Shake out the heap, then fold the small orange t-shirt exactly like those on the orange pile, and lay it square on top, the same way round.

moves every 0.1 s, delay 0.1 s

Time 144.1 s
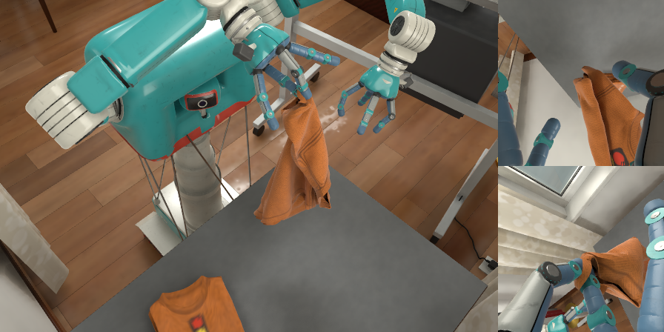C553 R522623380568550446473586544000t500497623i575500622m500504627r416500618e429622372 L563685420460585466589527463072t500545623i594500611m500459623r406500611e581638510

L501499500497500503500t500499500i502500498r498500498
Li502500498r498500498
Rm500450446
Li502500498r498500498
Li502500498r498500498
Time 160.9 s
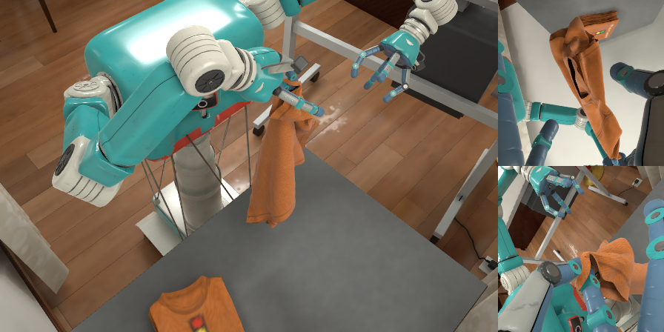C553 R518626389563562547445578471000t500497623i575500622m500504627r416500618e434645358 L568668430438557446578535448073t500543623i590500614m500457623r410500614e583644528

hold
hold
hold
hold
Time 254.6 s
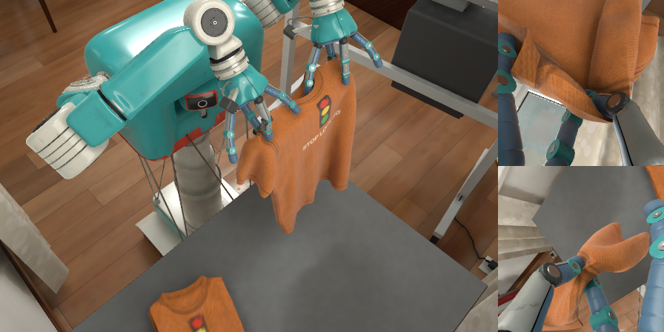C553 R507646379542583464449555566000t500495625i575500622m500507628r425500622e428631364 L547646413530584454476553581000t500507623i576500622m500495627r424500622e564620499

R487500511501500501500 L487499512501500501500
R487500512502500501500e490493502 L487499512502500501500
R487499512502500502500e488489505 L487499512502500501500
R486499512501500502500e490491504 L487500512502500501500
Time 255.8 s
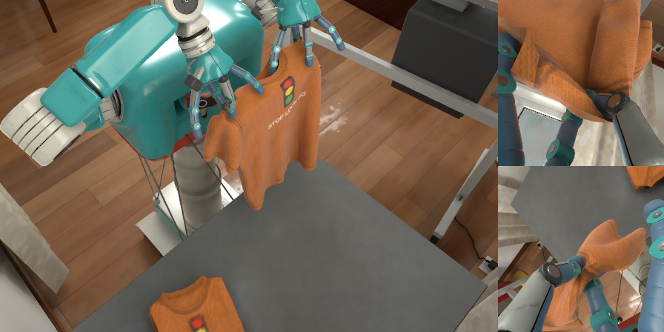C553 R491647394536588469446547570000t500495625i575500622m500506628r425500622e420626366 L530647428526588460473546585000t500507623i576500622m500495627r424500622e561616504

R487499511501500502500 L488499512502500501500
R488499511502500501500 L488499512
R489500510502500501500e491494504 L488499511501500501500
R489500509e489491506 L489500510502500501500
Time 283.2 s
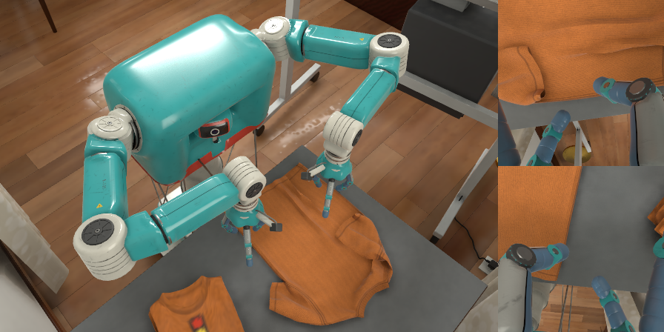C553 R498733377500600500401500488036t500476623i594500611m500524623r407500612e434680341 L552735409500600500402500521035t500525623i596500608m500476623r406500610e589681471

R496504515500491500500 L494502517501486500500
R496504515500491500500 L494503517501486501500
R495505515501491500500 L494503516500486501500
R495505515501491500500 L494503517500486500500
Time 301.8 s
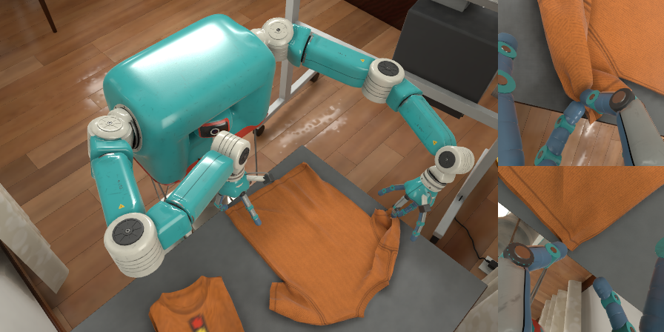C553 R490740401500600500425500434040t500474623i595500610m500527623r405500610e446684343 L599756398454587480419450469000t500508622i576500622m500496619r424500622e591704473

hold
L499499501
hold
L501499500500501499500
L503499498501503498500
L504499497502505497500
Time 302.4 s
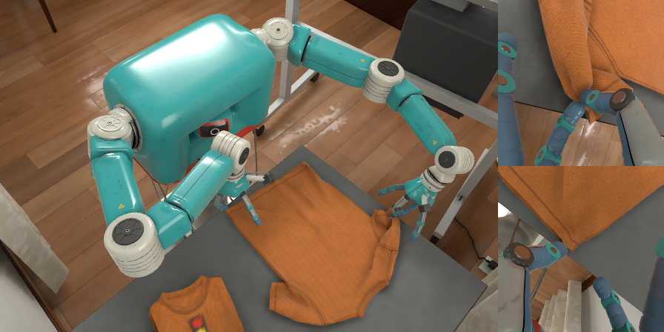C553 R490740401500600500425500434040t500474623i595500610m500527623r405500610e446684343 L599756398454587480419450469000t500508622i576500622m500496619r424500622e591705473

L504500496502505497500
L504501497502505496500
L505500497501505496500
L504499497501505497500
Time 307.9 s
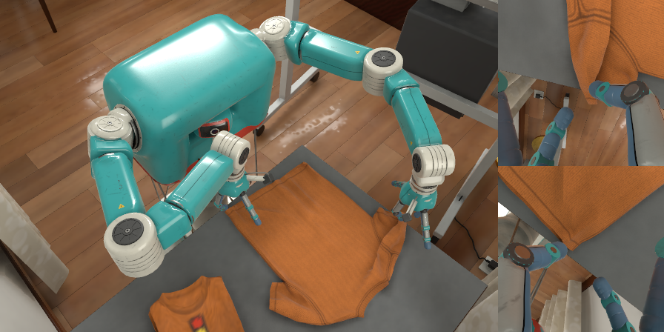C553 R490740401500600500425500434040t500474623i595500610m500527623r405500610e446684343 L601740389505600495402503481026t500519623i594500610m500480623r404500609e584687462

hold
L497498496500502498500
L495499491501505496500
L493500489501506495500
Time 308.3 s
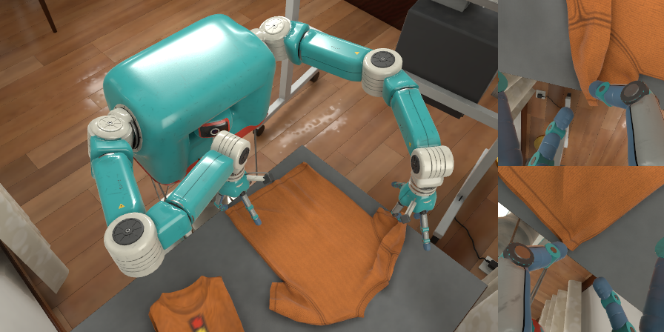C553 R490740401500600500425500434040t500474623i595500610m500527623r405500610e446684343 L600740387506600495402505483026t500519623i594500610m500480623r404500609e584687462

L493500489501507495500
L493501489501507494500
L492502489500507494500
L493503489500508494500
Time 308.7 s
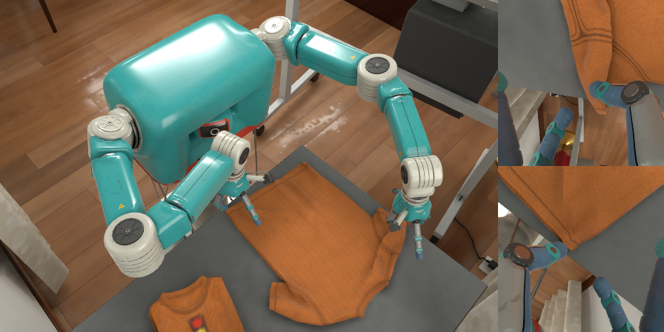C553 R490740401500600500425500434040t500474623i595500610m500527623r405500610e446684343 L598741382514599496401514493026t500519623i594500610m500480623r404500609e580687457

L494504490501508494500
L494505491501508493500
L494506492501509493500
L495507493501509494500
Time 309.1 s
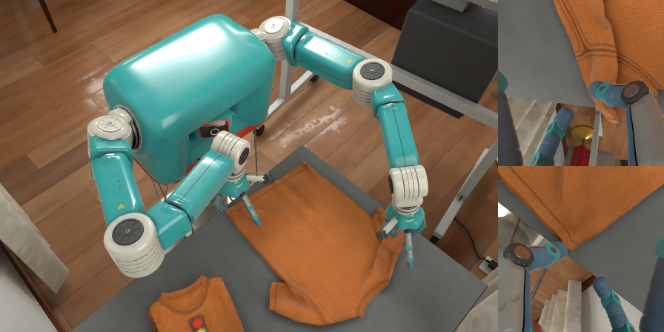C553 R490740401500600500425500434040t500474623i595500610m500527623r405500610e446684343 L595744378523597495403523505026t500519623i594500610m500480623r404500609e577687453

L496507495501508494500
L497507497501508493500
L497508498501508494500
L498509499501506496500
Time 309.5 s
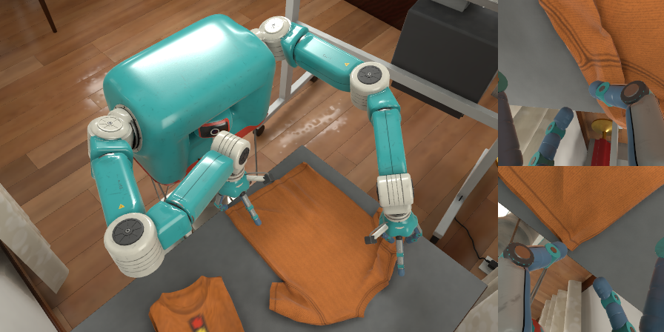C553 R490740401500600500425500434040t500474623i595500610m500527623r405500610e446684343 L594748375531595493407532518026t500519623i594500610m500480623r404500609e575688451

L499510500
L500511501500501499500
L500513501
L499514500
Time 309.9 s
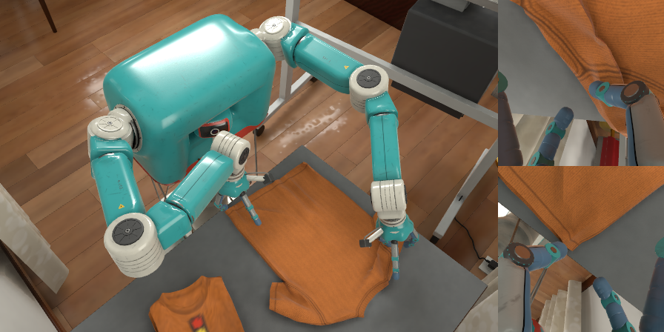C553 R490740401500600500425500434040t500474623i595500610m500527623r405500610e446684343 L594753375533594492409534523026t500519623i594500610m500480623r404500609e575691451

L500512500
L500506501
hold
L499499501
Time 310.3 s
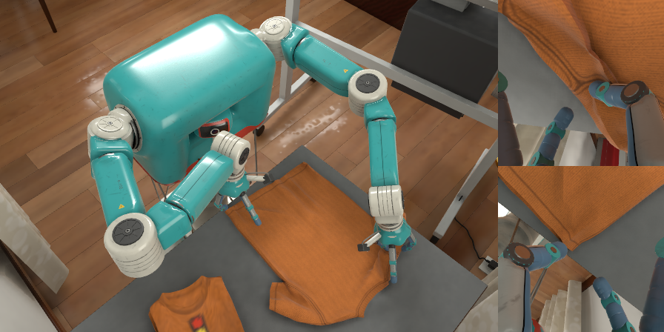C553 R490740401500600500425500434040t500474623i595500610m500527623r405500610e446684343 L594758375533594492409534523026t500519623i594500610m500480623r404500609e575694451

hold
hold
L502499500
L504498499
L504498499
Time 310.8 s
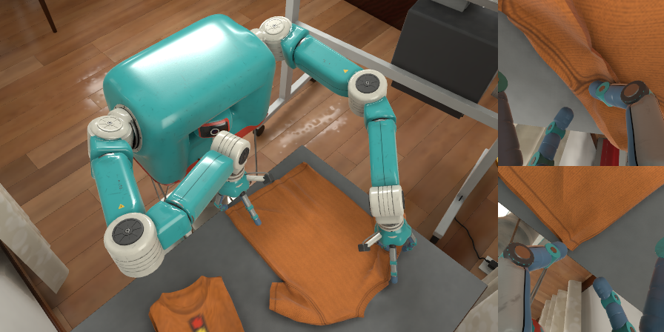C553 R490740401500600500425500434040t500474623i595500610m500527623r405500610e446684343 L595758375533594492409534522026t500519623i594500610m500480623r404500609e575694451

L505499499
L506499499
L506499499
L506498499
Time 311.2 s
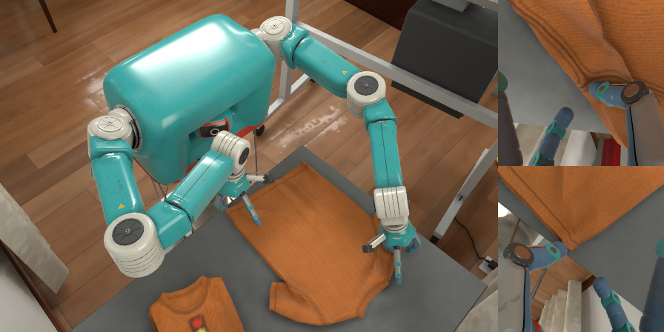C553 R490740401500600500425500434040t500474623i595500610m500527623r405500610e446684343 L597758374533594492409534523026t500519623i594500610m500480623r404500609e574695450

L507498500
L507499499
L506499499
L505498499
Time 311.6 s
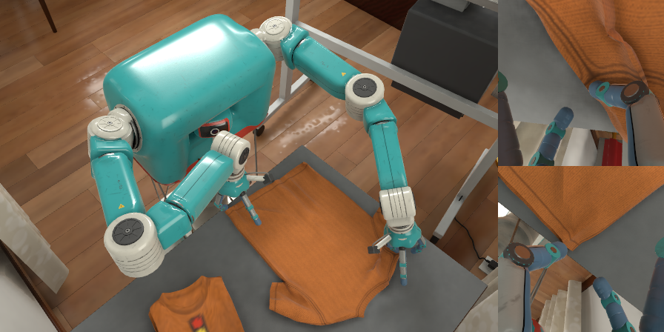C553 R490740401500600500425500434040t500474623i595500610m500527623r405500610e446684343 L600758374533594492409534523026t500519623i594500610m500480623r404500609e573695449

L506498499
L506499499
L504499500
L502498500
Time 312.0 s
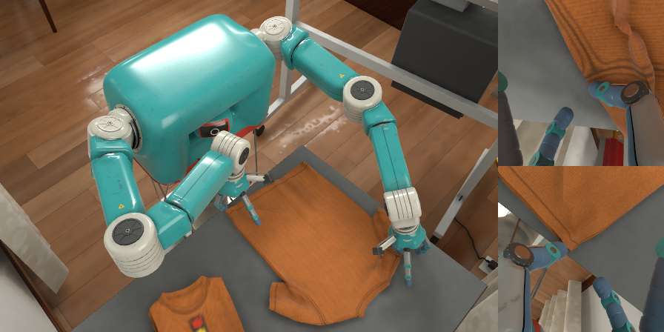C553 R490740401500600500425500434040t500474623i595500610m500527623r405500610e446684343 L603758373533594492409534523026t500519623i594500610m500480623r404500609e571696448

hold
hold
hold
hold
L499489501
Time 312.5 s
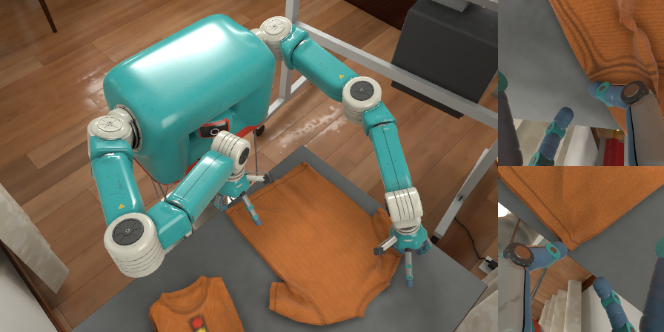C553 R490740401500600500425500434040t500474623i595500610m500527623r405500610e446684343 L603758373533594492409534523026t500519623i594500610m500480623r404500609e571697447

L499480501
L499478501500499501500
L500482501500497502500
L500484501499494504500
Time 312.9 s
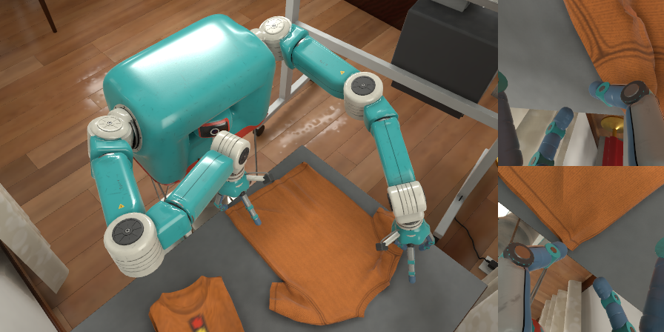C553 R490740401500600500425500434040t500474623i595500610m500527623r405500610e446684343 L603751373532594492408533521026t500519623i594500610m500480623r404500609e572693448

L500487503499492507500
L500488505499490508500
L499488507499490508500
L499488509499490508500
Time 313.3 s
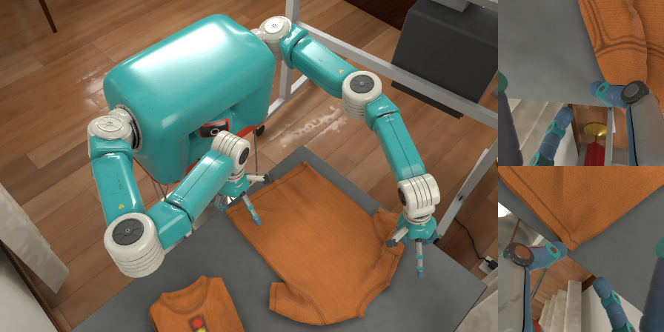C553 R490740401500600500425500434040t500474623i595500610m500527623r405500610e446684343 L603746374524597495403524509026t500519623i594500610m500480623r404500609e570691447

L500488511499489508500
L500489513499489508500
L500490515499489508500
L500491518499489509500
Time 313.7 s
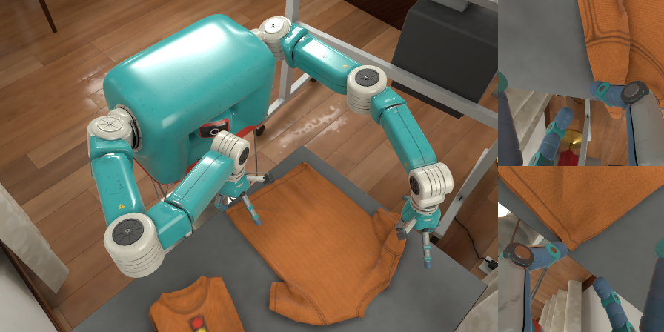C553 R490740401500600500425500434040t500474623i595500610m500527623r405500610e446684343 L603742379513599496401512493026t500519623i594500610m500480623r404500609e573689449

L499492519499490509500
L499493520499490508500
L499494521499490508500
L499495522499490508500
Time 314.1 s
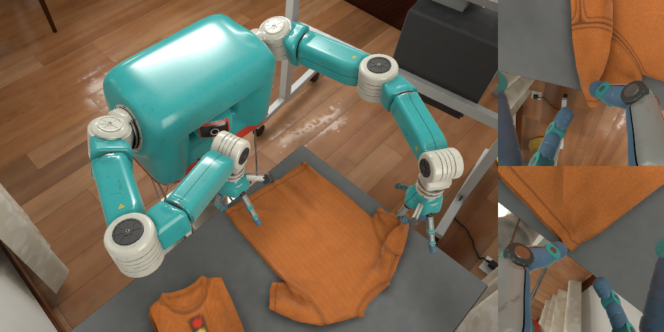C553 R490740401500600500425500434040t500474623i595500610m500527623r405500610e446684343 L603739387501600496403500477026t500519623i594500610m500480623r404500609e581687458

L499495522499491508500
L499496522499491507500
L499497522500491507500
L498498522500492507500
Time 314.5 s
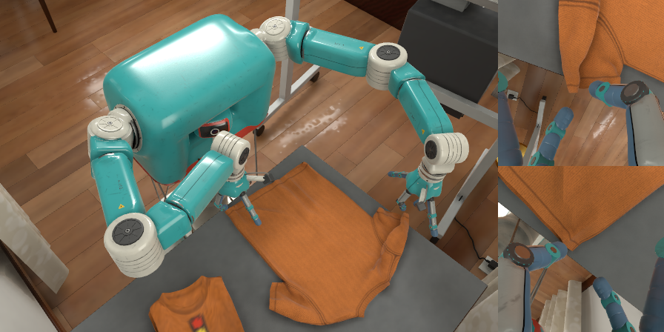C553 R490740401500600500425500434040t500474623i595500610m500527623r405500610e446684343 L602738396491599494407489464026t500519623i594500610m500480623r404500609e588687468

L498498519499494506500
L499498512499496503500
hold
hold
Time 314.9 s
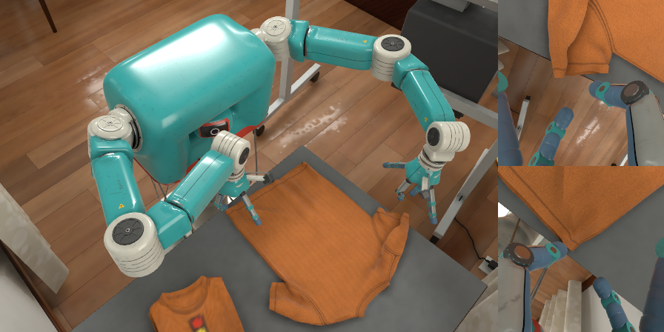C553 R490740401500600500425500434040t500474623i595500610m500527623r405500610e446684343 L602738403485599492412483456026t500519623i594500610m500480623r404500609e593688477

hold
B501500501
B501500511
B500500527
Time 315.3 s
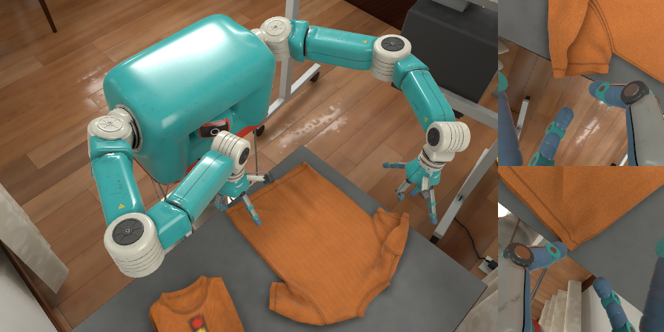C553 R490740401500600500425500434040t500474623i595500610m500527623r405500610e446684343 L602738403485599492412483456026t500519623i594500610m500480623r404500609e593688477

L500498503 B500501539
B500502537
B500504525
hold
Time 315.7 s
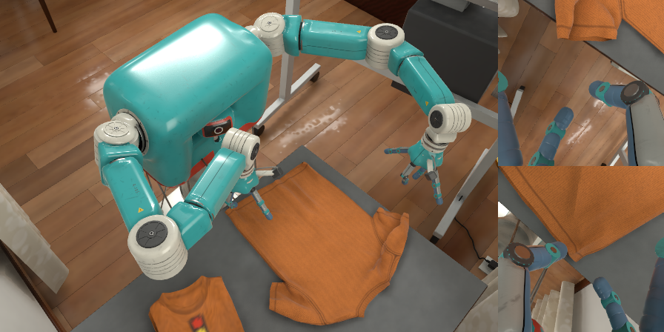C553 R497740404500600500432500427040t500474623i595500610m500527623r405500610e457684342 L608738417485599491416483448026t500519623i594500610m500480623r404500609e591688488

L499498500
hold
L499498500
hold
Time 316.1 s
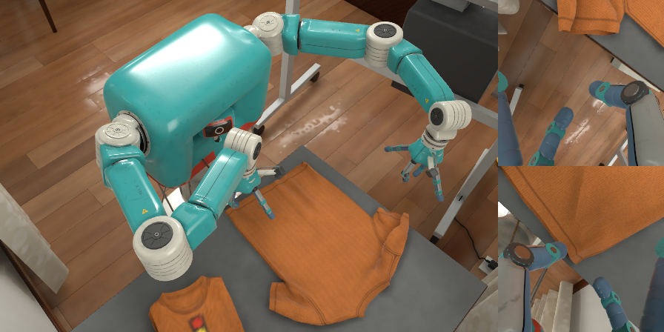C553 R497740404500600500433500426040t500474623i595500610m500527623r405500610e460684341 L608738418486599491417483447026t500519623i594500610m500480623r404500609e591688490

hold
hold
hold
R505499505500501500500t500504500i501500499m500496500r499500499 L501500501498498502500t500504500m500497500 B500500500
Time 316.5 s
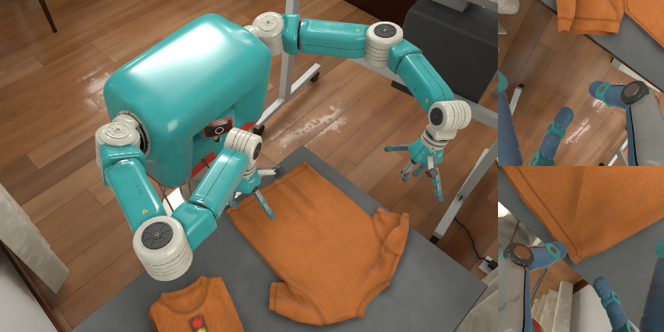C553 R497740404500600500433500426040t500474623i595500610m500527623r405500610e459684342 L608738418486599491417483447026t500519623i594500610m500480623r404500609e591688491

R512499511t500505500m500495500 L503502501495496504500
R515499514500501500500t500505500m500495500 L504504502494495504500
R516499514500502500500t500503499m500495499 L504504501493495504500
R516499514t500513494i500500499m500481491r500500499 L503504500493495505500
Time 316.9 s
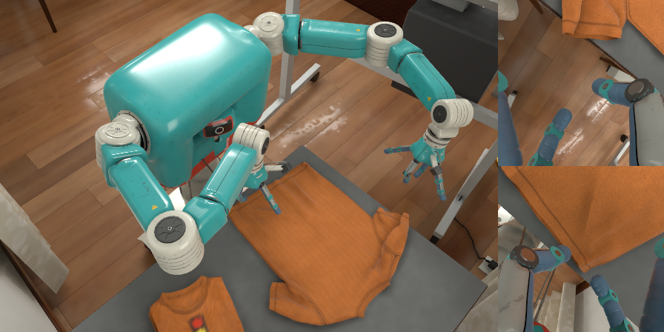C553 R502740408499600500431500427030t500479623i594500610m500522623r406500610e465684344 L609740418481597483421475444032t500523623i594500610m500478623r404500609e592690493

R517499515500502499500t500505498i502500498m500493497r498500498 L503504500493494506500
R518499516500503499500t500511496i500500499m500485493r500500499 L503505500492493506500
R519499516500503500500t500494504i502500498m500509505r498500498 L503506499492493506500
R520500517500502500500 L503506500492494506500
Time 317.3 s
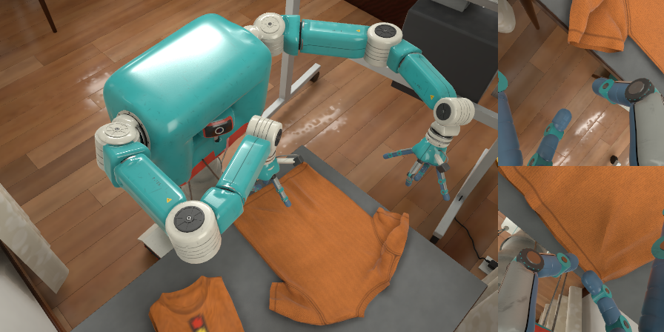C553 R510741414500600500429500430006t500489619i592500612m500508617r408500612e473684350 L610742417475592471429462440033t500523623i594500610m500477623r404500609e593694498

R520500517500502500500t500492503i505500496r495500496 L503507499491494506500
R519500517500503500500 L502507499491493506500
R520500518500503499500i505500495r495500495 L502507499491493507500
R520501518500502499500i502500498r498500498 L503507499491493507500
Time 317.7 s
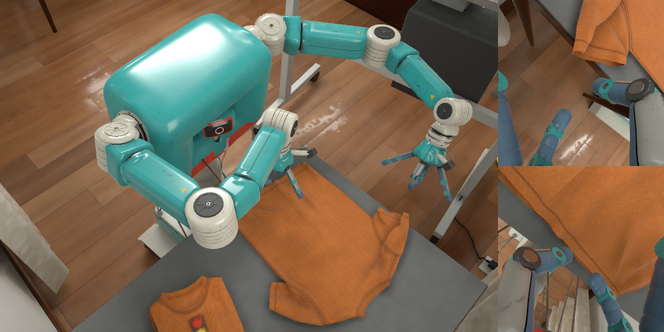C553 R519741422499600500426500433026t500480623i595500610m500519623r405500610e481685358 L612745416470585457440448439033t500523623i594500610m500477623r404500609e594699503

R519501518500502500500i502500498r498500498 L503507498492493506500
R519502518i502500498r498500498 L502507498492492506500
R519503517500501499500 L500507497492492507500
R518505516500501499500i503500497r497500497 L499508497493492507500
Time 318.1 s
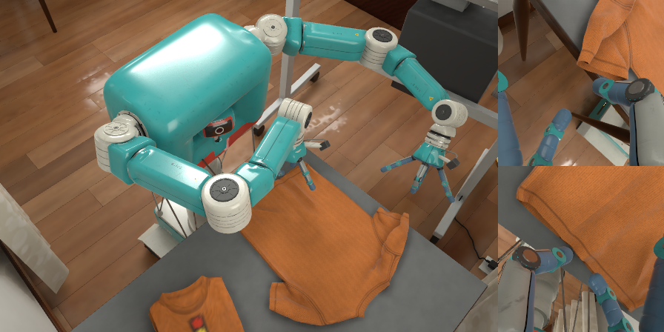C553 R528743429499600500425500434027t500480623i594500610m500520623r406500610e488686367 L613749415468576443453435440033t500523623i594500610m500477623r404500609e594705507

R518507516 L498508495494492506500
R517508516500501500500 L498508495494492506500
R516508515 L497507495493493506500
R515508514500501499500 L497507495494494505500
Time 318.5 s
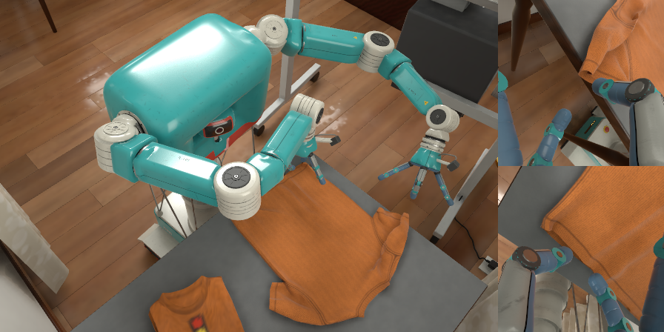C553 R536746436499600500423500436027t500480623i594500611m500520623r406500611e494688375 L612753412468567433467426442033t500523623i594500610m500477623r404500609e593710510

R513508513500501499500 L496507495495494505500
R512508512500501500500 L496506495495494505500
R511507511 L497505495495495504500
R507504507 L498502497497497502500
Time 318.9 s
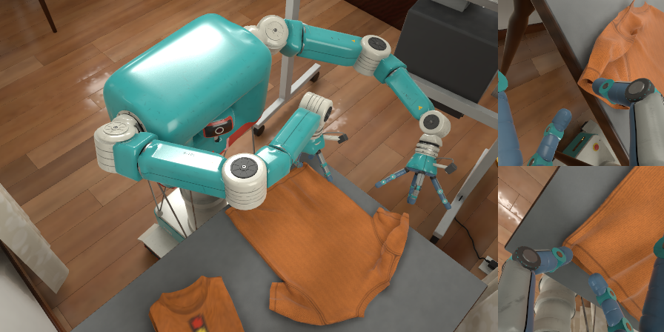C553 R542750441499600500423500437027t500480623i594500611m500520623r406500611e497690383 L611756410470559425477419445033t500523623i594500610m500477623r404500609e593715512

R502500502 L499499499499499501500
hold
hold
R499500500 L498501499t500504500m500496500
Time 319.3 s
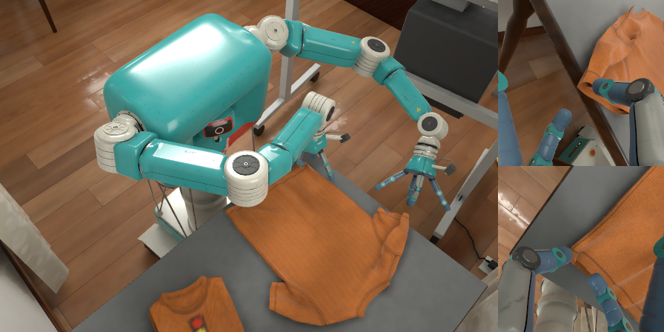C553 R543751442500600500423500437027t500480623i594500611m500520623r406500611e498691385 L611757409471557423480418446033t500523623i594500610m500477623r404500609e592717513

R499503499 L497503497t500506500m500494500
R499504499 L497504496
R498504499 L497504496
R498505499 L497503495
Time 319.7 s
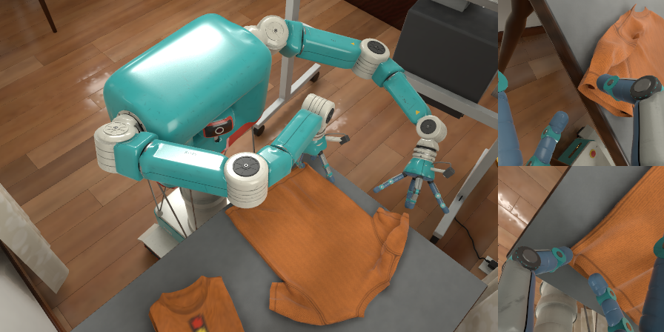C553 R543753441500600500423500437027t500480623i594500611m500520623r406500611e498692385 L610759407471557423480418446043t500529623i594500610m500472623r404500609e592718512

R498505499 L497502494
R499505500 L497500494
R499505501 L496499494
R499506501 L496498493
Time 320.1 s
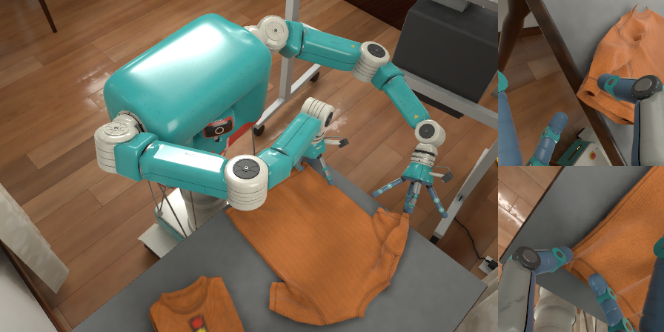C553 R543755441500600500423500437027t500480623i594500611m500520623r406500611e498693384 L609760405471557423480418446044t500529623i594500610m500471623r404500609e592719509

R499505500 L496498493
R499505500 L496498493
R499505500 L497498493
R499504500 L497498493
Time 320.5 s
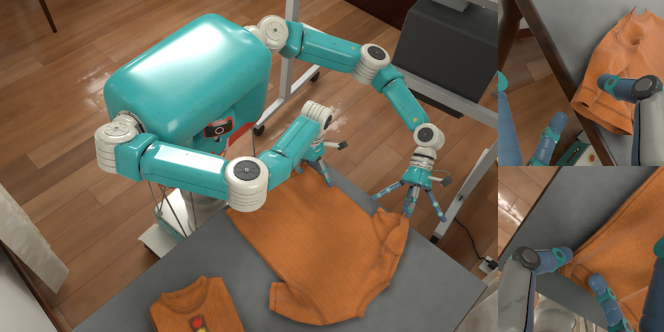C553 R543758441500600500423500437027t500480623i594500611m500520623r406500611e498695384 L607760401471557424480418446044t500529623i594500610m500471623r404500609e591719507

R499503500 L497499494
hold
R499500501 L499498500
hold
hold
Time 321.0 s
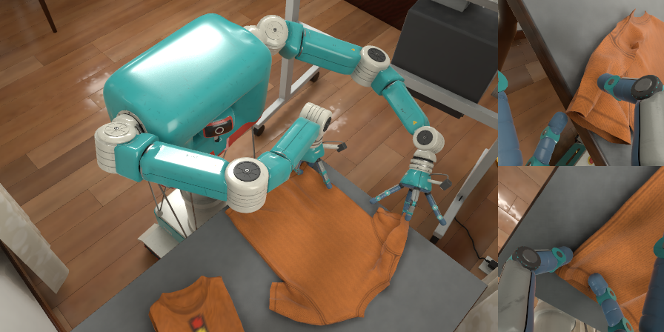C553 R542760441500600500423500437026t500480623i594500611m500519623r406500611e498696384 L607760399471557424480418446044t500529623i594500610m500471623r404500609e591719505

R500500501
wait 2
Rt500504500i502500498m500497500r498500498 Lt500496500i502500498m500505500
Rt500505500m500495500 Lt500495500m500506500
Rt500505500 Lt500495500m500506500
Rt500505500m500501500 Lt500495500m500506500
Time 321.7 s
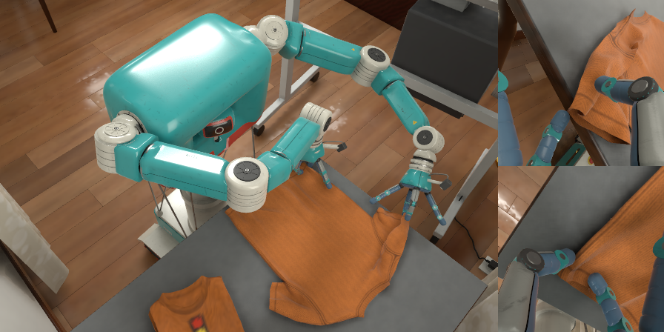C553 R542760441500600500423500437021t500484623i594500611m500518623r406500611e498696384 L606760399471557424480418446036t500525623i594500610m500475624r404500609e591719505

Rt500505500m500501500 Lt500495500m500506500
Rt500505500 Lt500495500m500506500
Rt500505500 Lt500495500m500506499
Rt500505500 Lt500495500m500506499
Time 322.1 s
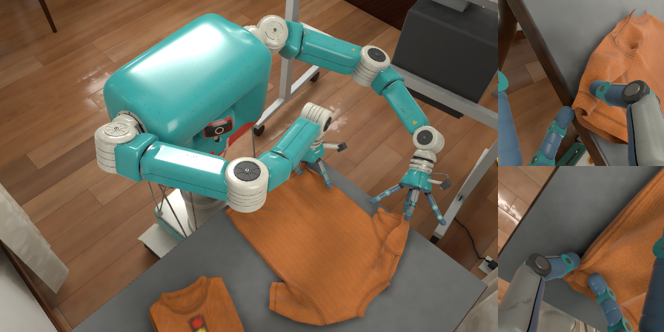C553 R543760441500600500423500437016t500490623i593500611m500519623r407500611e498696384 L607760399471557424480418446024t500519623i594500610m500482624r404500609e591719505

Rt500505500 Lt500495500m500506500
Rt500505500 Lt500495500m500505500
Rt500506499 Lt500495500m500505500
Rt500506499 Lt500495500m500506500
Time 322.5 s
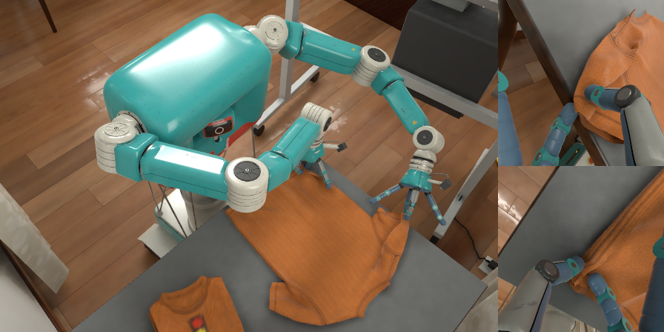C553 R543760441500600500423500437010t500495624i593500611m500519623r407500611e498696384 L607760399471557424480418446011t500513623i594500610m500488623r404500609e591719505

Rt500503498m500496499 Lt500495500m500506500
Rt500507495i501500499m500487494r499500499 Lt500495500m500506500
Rt500512491i498500502m500479489r502500502 Lt500495500m500507502
Rt500512491i496500504m500480488r504500504 Lt500494500m500508501
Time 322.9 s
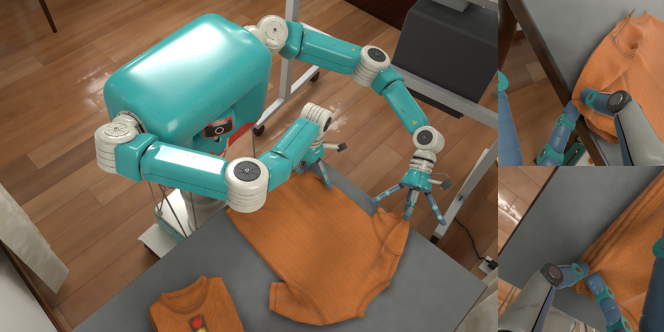C553 R543760441500600500423500437000t500501621i593500612m500515621r407500612e498696384 L607760399471557424480418446001t500508624i594500610m500493625r404500609e591719505

Ri495500504m500481489r505500504 Lt500493499m500509499
Ri495500503r505500503 Lt500492499
Ri495500503r505500503 Lt500490494i501500499m500517492r501500501
Ri496500503r504500503 Lt500484489i499500501m500527485r504500504
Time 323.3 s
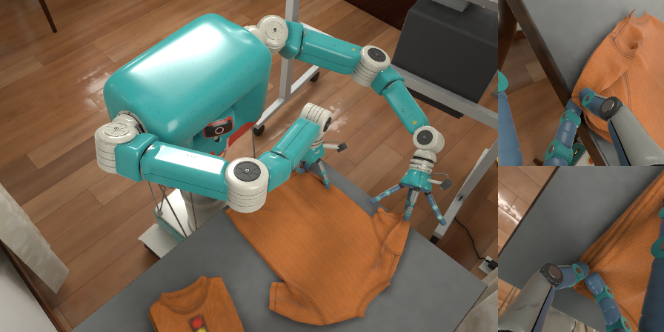C553 R543760441500600500423500437000t500501621i587500616m500514621r413500616e498696384 L607760399471557423480418446000t500506626i594500610m500493628r404500609e591719505

Ri494500503r506500503 Lt500479485i496500503m500536477r505500504
Ri495500503r505500503 Li494500504m500534478r505500504
Ri498500501r502500501 Li494500504r506500505
Ri497500501r503500501 Li494500504r504500503
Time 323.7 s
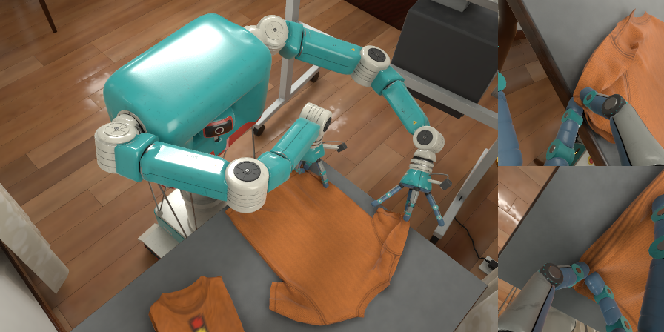C553 R543760441500600500423500437000t500501621i581500620m500514621r419500620e498696384 L607760399471557424480418446000t500508626i589500614m500495627r411500615e591719505

Li494500504
Ri497500501r503500501 Li494500503r502500501
Ri496500502r503500501 Li494500503
L499497500500500499500i494500503
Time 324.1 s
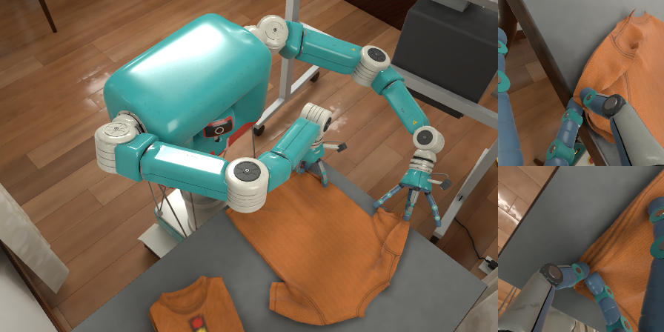C553 R543760441500600500423500437000t500501621i578500621m500514621r422500621e498696384 L607760399471557424480418446000t500508626i582500619m500495627r415500618e591719505

R498495499501500499500r502500501 L497491498501500497500i495500503r503500502
R496490498502500497500 L494484496503500495500i496500502r504500502
R496488498502500496500 L491480494504501493500
R496489498502500497500 L490480494505501492500
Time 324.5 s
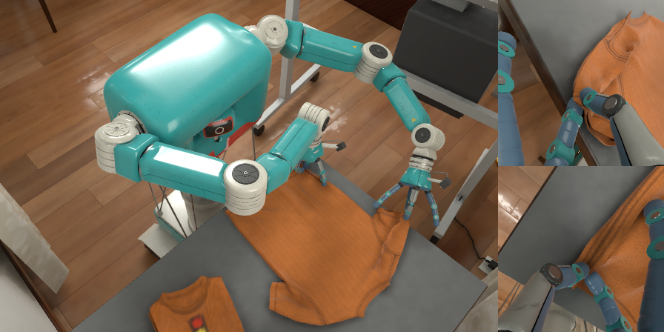C553 R542758440503600502423503437000t500501621i575500622m500514621r425500622e497695382 L605756398474561425475421444000t500508626i576500622m500495627r418500619e592716505

R496491497503500497500 L491480493505501491500r503500501
R495492497503500497500 L489480492505502491500r504500502
R495492497503500496500 L487481491505503491500r504500502
R495493497504500496500 L487481491505503490500
